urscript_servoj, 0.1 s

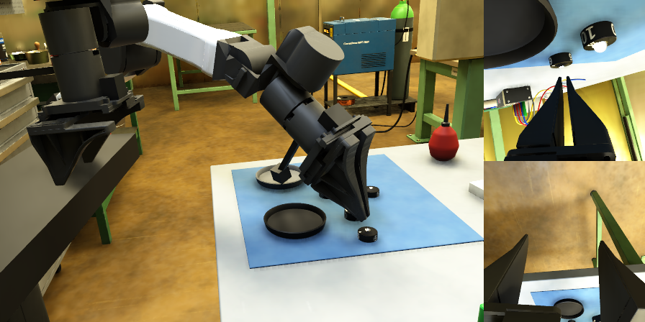R joints 48 11 94 73 92 51, 245 -58 114, 5 0 -100, 6 100 0, 75. L joints 33 62 44 21 84 -14, 622 -70 35, 61 -51 -61, 71 69 14, 5. Camera 522 -579 312, -9 93 -36, 99 7 -7
servoj([0.8298, 0.1921, 1.6457, 1.2707, 1.6134, 0.8880]) # right
rq_move(0) # right
servoj([0.5738, 1.0865, 0.7726, 0.3705, 1.4721, -0.2474]) # left
rq_move(238) # left

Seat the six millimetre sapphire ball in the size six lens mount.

servoj([0.5738, 1.0873, 0.7716, 0.3661, 1.4701, -0.2498]) # left
rq_move(243) # left
